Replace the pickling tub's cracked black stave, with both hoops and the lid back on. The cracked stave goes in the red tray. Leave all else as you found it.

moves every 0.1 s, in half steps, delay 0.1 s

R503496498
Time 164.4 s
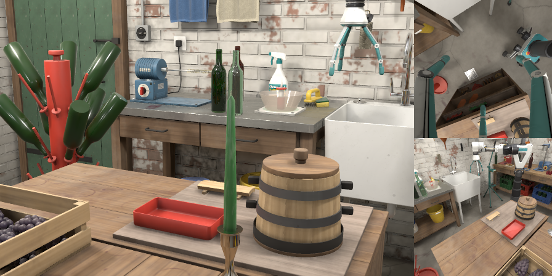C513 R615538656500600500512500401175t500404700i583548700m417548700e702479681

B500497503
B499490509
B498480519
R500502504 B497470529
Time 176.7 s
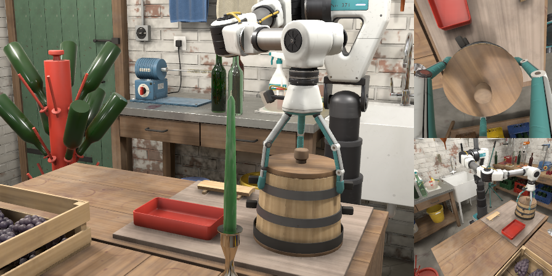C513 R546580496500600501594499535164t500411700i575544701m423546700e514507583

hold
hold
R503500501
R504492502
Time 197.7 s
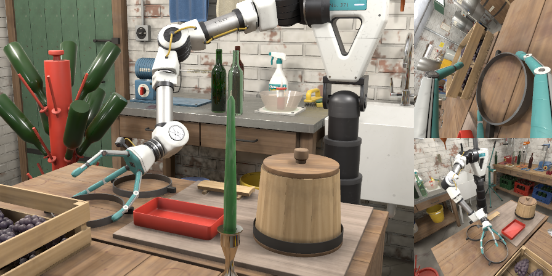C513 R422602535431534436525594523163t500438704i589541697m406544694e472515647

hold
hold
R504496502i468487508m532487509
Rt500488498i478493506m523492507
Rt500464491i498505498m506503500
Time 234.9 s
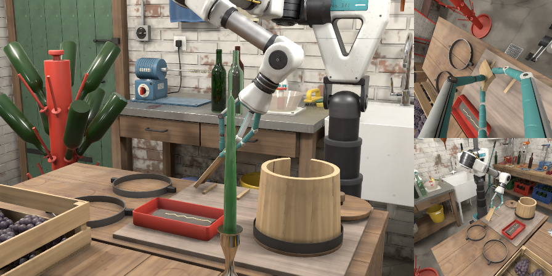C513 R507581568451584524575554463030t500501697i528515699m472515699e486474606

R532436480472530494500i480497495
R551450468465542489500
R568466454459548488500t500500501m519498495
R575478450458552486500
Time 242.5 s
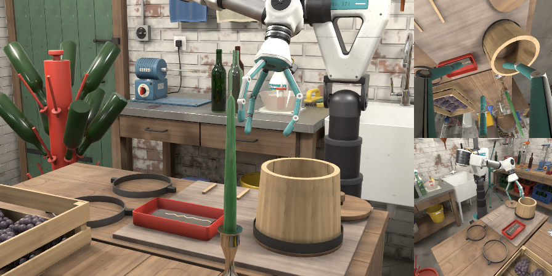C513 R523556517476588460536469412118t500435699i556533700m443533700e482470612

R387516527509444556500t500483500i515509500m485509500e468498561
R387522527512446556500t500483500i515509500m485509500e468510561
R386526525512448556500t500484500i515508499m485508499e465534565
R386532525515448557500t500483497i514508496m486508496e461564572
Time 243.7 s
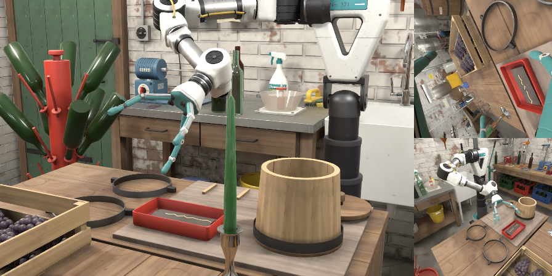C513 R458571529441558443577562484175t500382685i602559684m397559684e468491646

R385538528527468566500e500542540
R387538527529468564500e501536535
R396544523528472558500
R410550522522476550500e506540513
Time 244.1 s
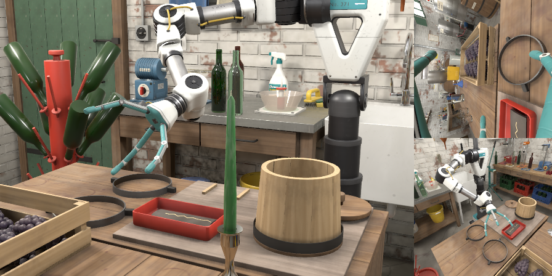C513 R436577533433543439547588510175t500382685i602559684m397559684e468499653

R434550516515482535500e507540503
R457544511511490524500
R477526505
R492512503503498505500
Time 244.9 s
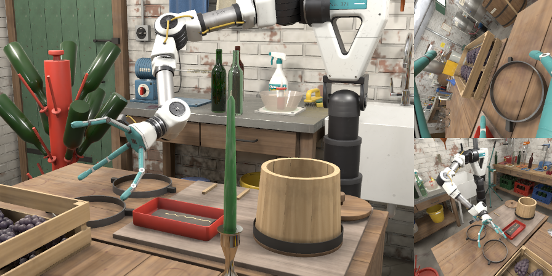C513 R423587536431534436525594523175t500382685i602559684m397559684e469506653

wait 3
R506496501
R506494501
hold
hold
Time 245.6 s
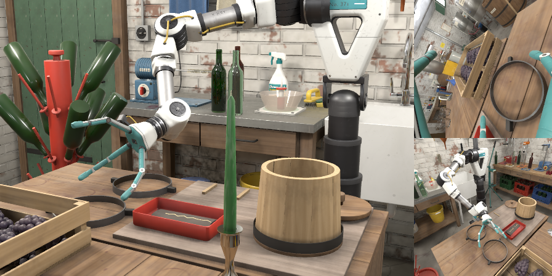C513 R424587536431534436525594523175t500382685i602559684m397559684e469506653

hold
R493518493
R484538486
R482556483
R487560487
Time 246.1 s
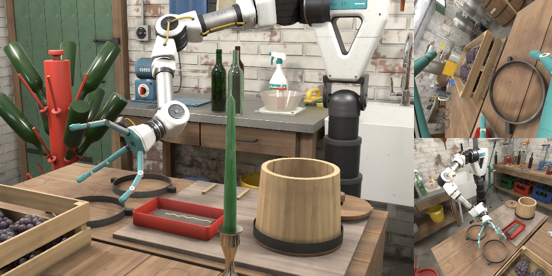C513 R422589535431534436525594523175t500382685i602559684m397559684e470508651

R497554495
R502542499
R503522501
R503508501
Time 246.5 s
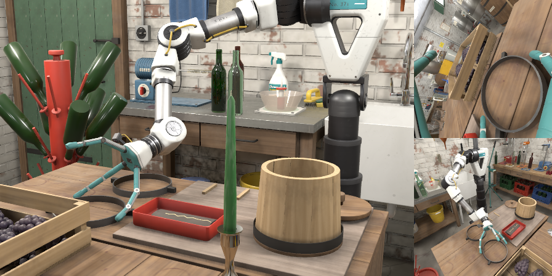C513 R420600533431534436525594523175t500382685i602559684m397559684e472514646

hold
hold
R503498501t500506504i495497505m505497505
R503500501t500511508i490494509m510494509
Rt500511508i489494509m511494509
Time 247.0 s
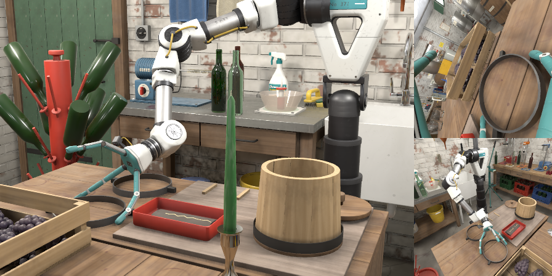C513 R420601533431534436525594523175t500383686i602559685m398559685e472515646

Rt500513509i488494509m512494509
Rt500513507i499500500m501500500
Rt500513505i500501499
Rt500513502
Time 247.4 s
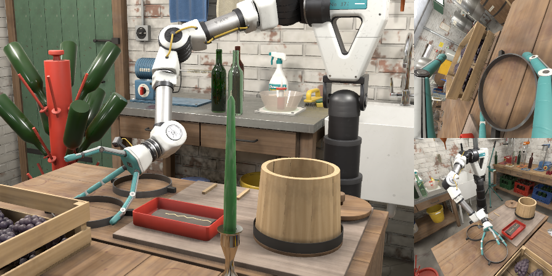C513 R420602533431534436525594523175t500400698i595553693m405553693e473515646

Rt500511501
Rt500512500
Rt500511500
Rt500504501i490495504m510495504
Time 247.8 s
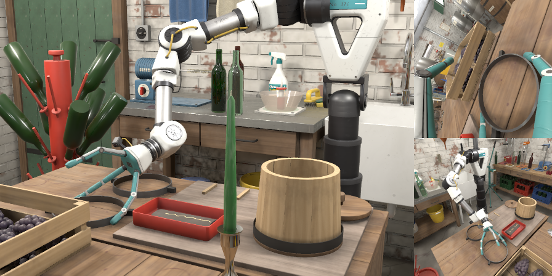C513 R420601533431534436525594523175t500416700i595554692m405554691e473515646

Rt500510503i477487509m522488509
Rt500521503i463480511m536480511
Rt500523502i460479511m539480511
Rt500515501m539484510
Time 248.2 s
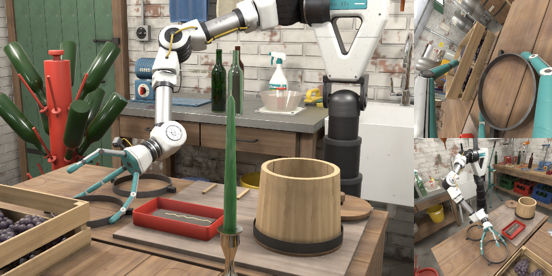C513 R420602533431534436525594523172t500431703i593547694m407548694e473515646

R503492501i461487509
R503486501
R503474501m540489509
R507448500e489470512
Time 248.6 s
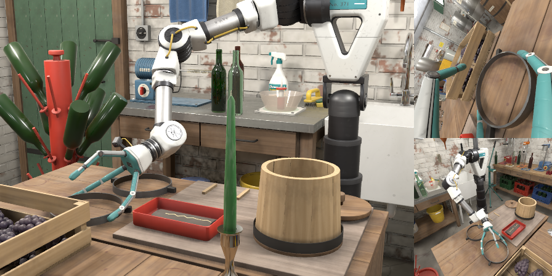C513 R420601533431534436525594523159t500446704i592541695m407542694e472515646

R515420498
R546400487
R580396477500502500500
R613404466500504500500
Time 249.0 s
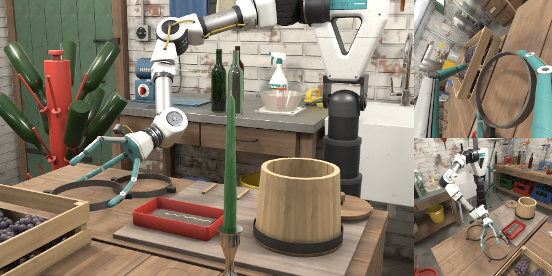C513 R423590532431534436525594523158t500446704i592541695m407542694e470508649

R629418461e501478464
R637426455500504500500
R639428457500504500500
R639430457500506500500
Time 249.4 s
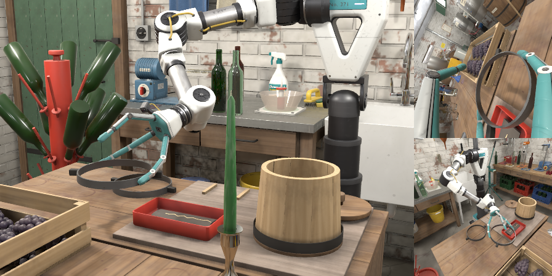C513 R443575526430535438526594523158t500446704i592541695m407542695e470504644

R639430457
R639430457500504500500e528496414
R639430457500504500500e531492411
R639430457500504500500e540492403
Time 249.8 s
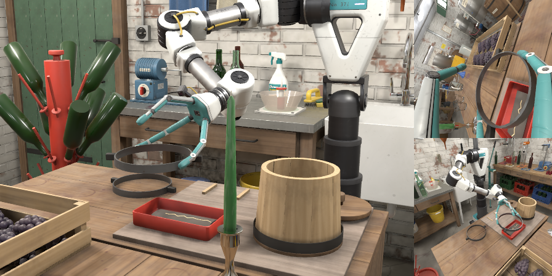C513 R467563518428535440527594522158t500446704i592541695m407542694e473504631

R641432458500504500500e548498401
R643440457500506500500e558502397
R645450455e572504390
R648466453500506500500
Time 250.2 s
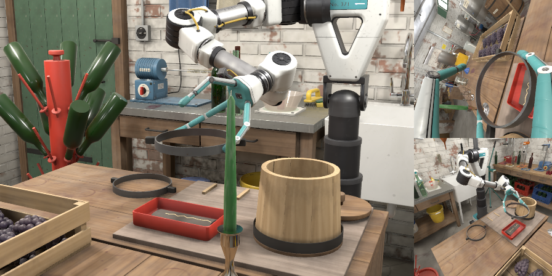C513 R492552511427535442528594522158t500446704i592541695m407542694e482503613

R651480454
R652496456500504500500
R649506455500504500500
R640514459500504500500
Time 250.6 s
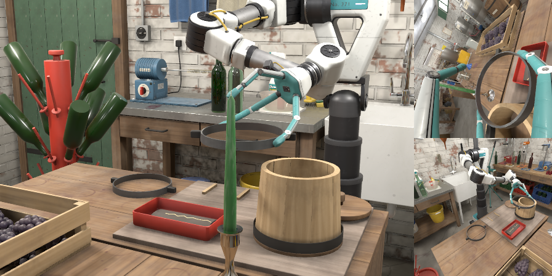C513 R517548503425535444528593521158t500446704i592541695m407542694e499506594

R623518462
R594522473e581518456
R566520481
R537514491
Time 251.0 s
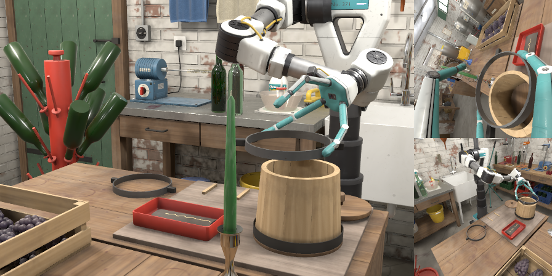C513 R540552496424536446529593521158t500446704i592541695m407542694e518511581

R519506497
hold
R504498502500500500500
hold
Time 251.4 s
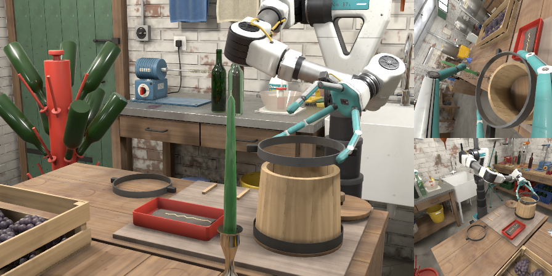C513 R544554494424536446529593521158t500446704i592541695m407542694e522512579

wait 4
R504522502498500501500
R503548505497500502500
R503568505
R502572503
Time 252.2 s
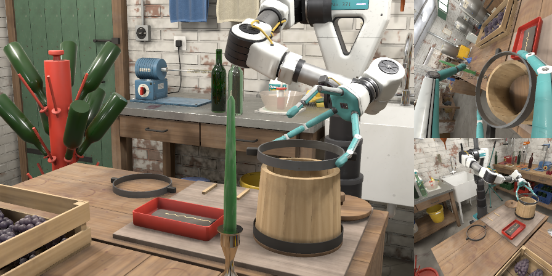C513 R544558495424535446529594520158t500446704i592541695m407542694e523514580

R504578502
R504584502
R504586502
R503578501
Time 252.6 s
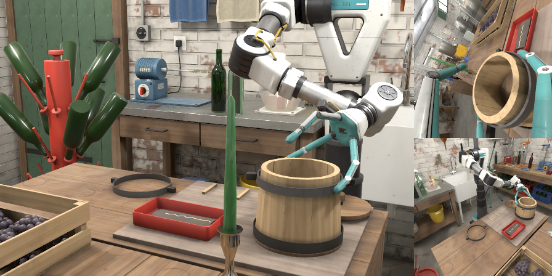C513 R544572495423534445528594519158t500446704i592541695m407542694e526522581

R501562502
R503544501e514516503
R501530502
R503526501
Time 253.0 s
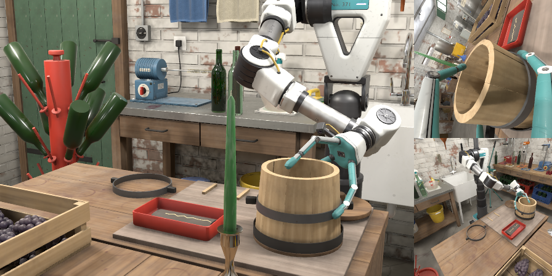C513 R544584495423534445528594519158t500446704i592541695m407541694e530528583

R501526502
R501526502
hold
R498516501
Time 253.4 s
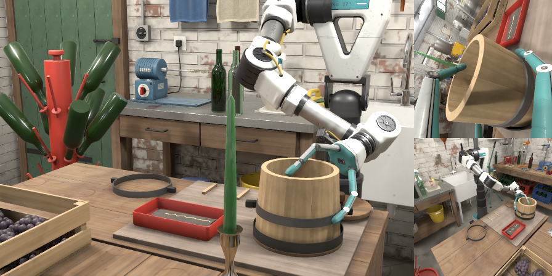C513 R545588495424534445528594519155t500446704i592533695m407535695e531529583

hold
hold
hold
R497510499t500494499i469494507m532493507
R497508499t500468495i487505503m514504503
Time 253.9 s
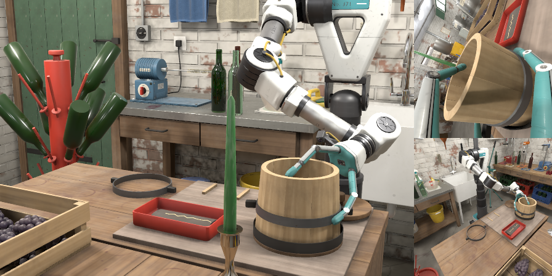C513 R545588495424534445528594519154t500446704i592531695m407532695e531530583

R497506499t500443486i508519494m493517494
R498502501t500443482i516525488m485524488
R501500502t500465485i519524486m483524487
R505498504i509517491m484522487
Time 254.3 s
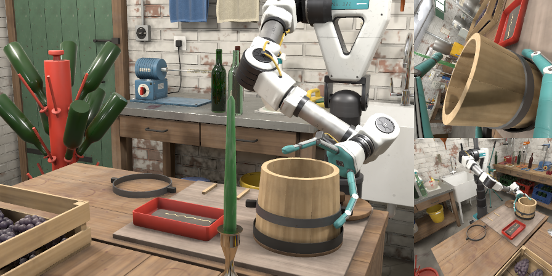C513 R544589495424535445529594519175t500385688i603550688m398543689e531530583

Ri500509498m490519489
R508500505i497503500m495517491
R505498504m500515494
R501492502i499499500m499514493
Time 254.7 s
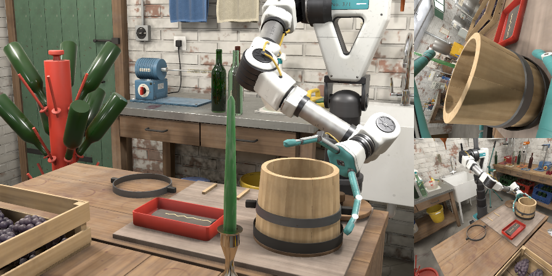C513 R544589495424535446529594519175t500379684i606561683m392561682e531530583

R501490502m498511494
R499490503m496507494
R499484503m495506494
R499474503m495505494
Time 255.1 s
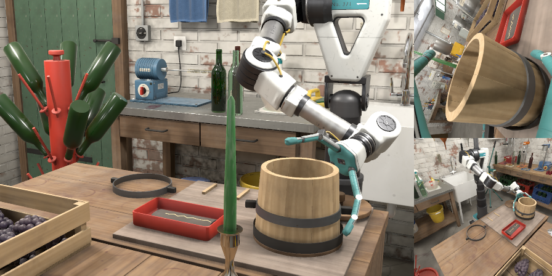C513 R545587495424534445529594519175t500379684i605560683m397569682e531529583

R499446503m493501495
R499418503m492499495
R498382501m492498495e467442485
R501360502m496496499e466428484
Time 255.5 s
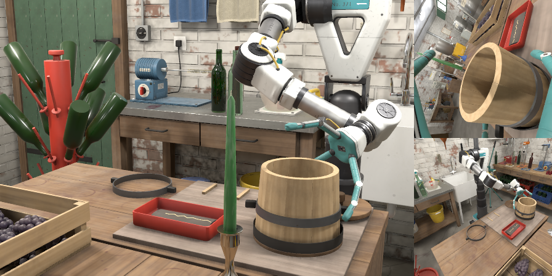C513 R544578495424534445528594519175t500379684i605560683m397566683e528526582

R500344504m497496500
R490348514503500498500e457414492
R460388542514496491500e422424519
R423438573525494484500e383442555
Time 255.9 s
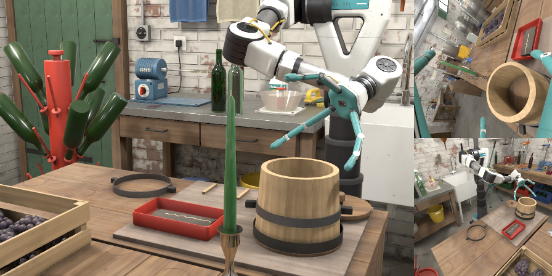C513 R543552496424536445529593521175t500379684i605560683m394561683e521513580

R397486599534490479500e360464589
R385510606534490476500
R386522608536490475500
R388526607536490475500
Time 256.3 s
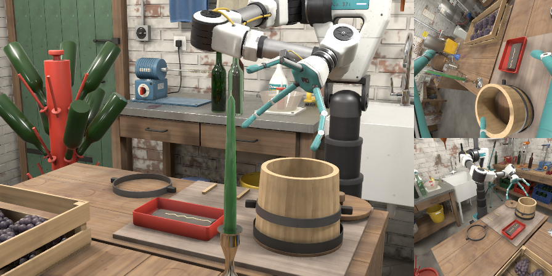C513 R525551513434555450539583540175t500379684i605560683m394561683e499504593

R389528606536490475500
R388532604536488475500
R387536602533488474500
R389540601533488474500
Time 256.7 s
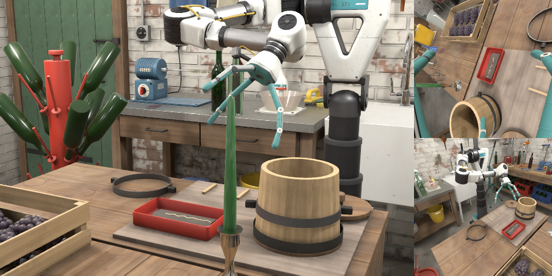C513 R506558532447575460547565560175t500379684i605560683m394561683e478501618

R391546600532486472500e448470664
R391550600532486472500e463470654
R390552599529486472500e476474645
R391556597527486471500e487478629
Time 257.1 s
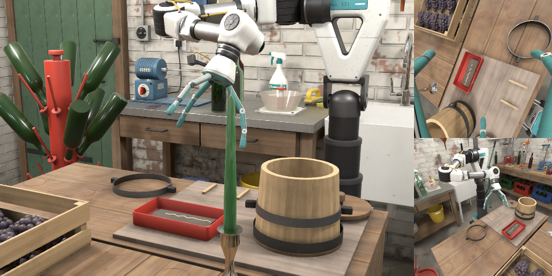C513 R486567550464589472550544575175t500379684i605560683m394561683e468496646

R393558596527484471500
R393560596527484471500
R393560596528484473500
R397562592526484474500
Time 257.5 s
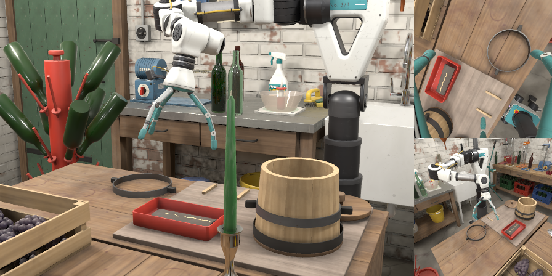C513 R468579568483597485548522585175t500379684i605560683m394561683e466493667

R409564581523486476500
R427562568519488481500
R450554548513492487500
R468544532507496493500
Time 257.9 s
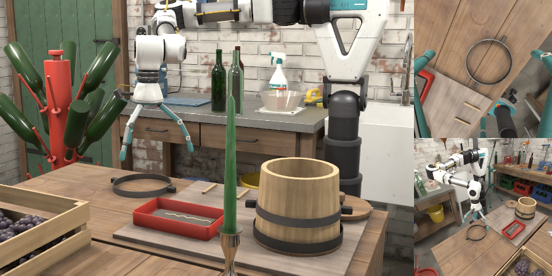C513 R453591583498600498543503590175t500379684i605560683m394561683e467493673

R485526517503498498500
R494512509
hold
hold
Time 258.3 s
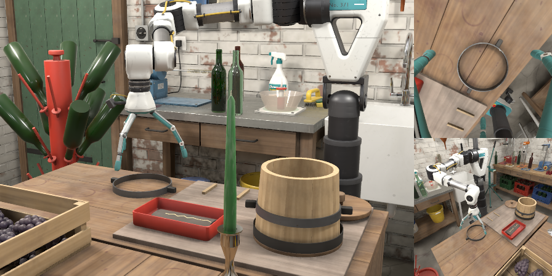C513 R450596586500600500542500591175t500379684i605560683m394561683e467495672

hold
R503522501t500506503i495497504m505497503
R503546501t500512507i490494508m510494508
R501566502t500502501i497498501m502498501e500518478
R500568500t500512505i485491507m515491507e502518480
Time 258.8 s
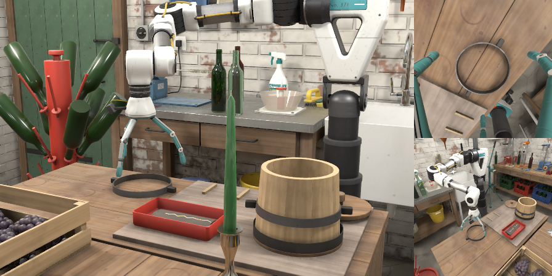C513 R450601586500600500542500591175t500388689i598557689m401558688e467496671

R500558500t500503502i497498502m504498503e500516478
R503546501t500508504i492495505m510495506
R503524501t500514504i483490506m518490507
Rt500498500i503502500m498501500
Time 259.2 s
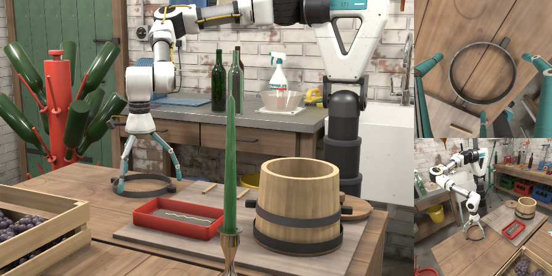C513 R449611586500600500542500591175t500394692i591552692m409553693e467499668

R503498501t500503501i497498502m504497502
Rt500495501i508505499m492504499
Rt500496498i506504497m493504497
Rt500494498i505503498m494504498
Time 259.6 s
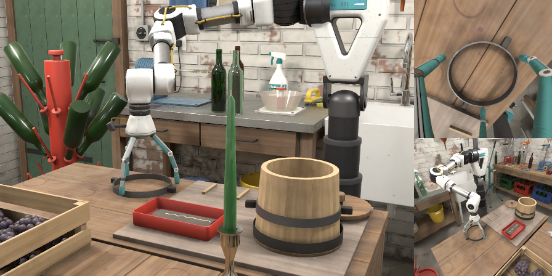C513 R449612586500600500542500591175t500396694i588551695m412551695e467499667

Rt500502502i498499503m502499503
Rt500510507i491495507m510494507
Rt500511507i491495506m511494506
Rt500512504i489493503m512493503
